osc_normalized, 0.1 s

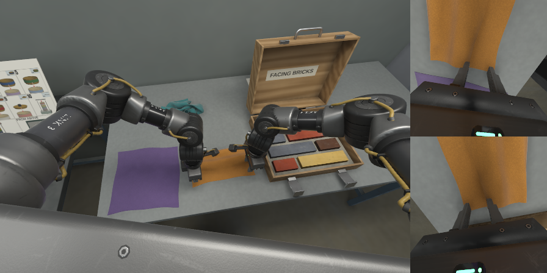R 479 -133 31, 1 0 -100, 96 27 1, 38. L 408 87 31, 0 0 -100, -96 -28 -1, 41. Base. Head 7 57. Camera 119 9 777, 54 7 -84, 12 -99 0

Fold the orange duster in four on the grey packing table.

[-0.017, -0.007, -0.008, 0.000, 0.000, 0.000, 0.36, -0.017, -0.004, -0.011, 0.000, 0.000, 0.000, 0.30, 0.000, 0.000, 0.000, 0.000, 0.000]
